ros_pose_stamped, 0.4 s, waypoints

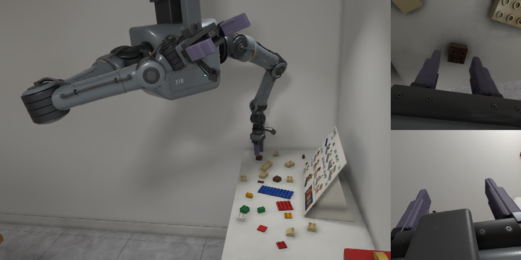R 583 -265 808, 97 -3 23, 6 -93 -36, 94. L -145 578 49, 0 0 -100, 35 -94 0, 50. Base. Camera 1076 -701 848, -78 53 -34, 59 80 -10
right_pose: {position: {x: 0.5831, y: -0.2646, z: 0.8077}, orientation: {x: -0.608, y: 0.126, z: -0.771, w: 0.138}}
right_gripper: {position: 0.0940}
left_pose: {position: {x: -0.1447, y: 0.5777, z: 0.0486}, orientation: {x: 0.984, y: 0.179, z: 0.001, w: 0.002}}
left_gripper: {position: 0.0495}
base: {forward: 0.0000, left: 0.0000, turn_left: 0.000}

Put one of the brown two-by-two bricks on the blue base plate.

right_pose: {position: {x: 0.5831, y: -0.2643, z: 0.8076}, orientation: {x: -0.608, y: 0.126, z: -0.771, w: 0.138}}
left_pose: {position: {x: -0.1441, y: 0.5768, z: 0.0362}, orientation: {x: 0.984, y: 0.178, z: 0.001, w: 0.000}}
base: {forward: -0.0001, left: -0.0002, turn_left: 0.000}
